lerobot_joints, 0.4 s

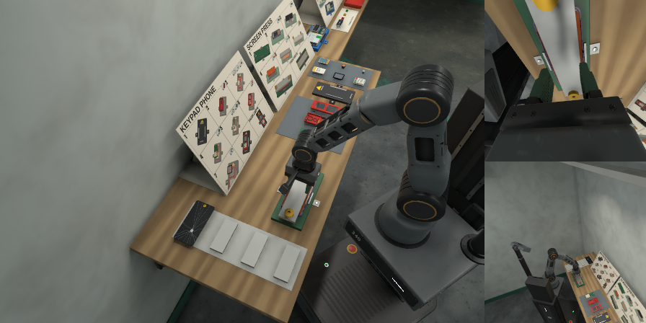R joints 55 12 134 -1 34 94, 239 -263 83, -1 -1 -100, 53 -85 0, 46. Torso joints 513. Base. Camera 701 209 1035, -29 -54 -79, -86 50 -2
{"j1.pos": 55.3, "j2.pos": 12.3, "j3.pos": 134.1, "j4.pos": -1.2, "j5.pos": 33.6, "j6.pos": 93.6, "grip.pos": 49, "t1.pos": 512.6, "forward.pos": 0.0, "left.pos": 0.0, "turn_left.pos": 0.0}

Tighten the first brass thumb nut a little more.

{"j1.pos": 41.1, "j2.pos": 16.1, "j3.pos": 132.2, "j4.pos": 0.0, "j5.pos": 31.7, "j6.pos": 66.3, "grip.pos": 49, "t1.pos": 512.5, "forward.pos": 0.1, "left.pos": 0.0, "turn_left.pos": 0.0}
